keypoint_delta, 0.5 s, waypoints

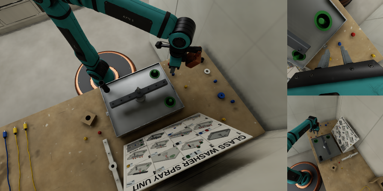R 116 611 384, -1 100 -1, 18 1 98, 35. Camera 712, -5 93 36, 100 6 0

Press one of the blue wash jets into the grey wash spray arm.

R518555515498501502504500500
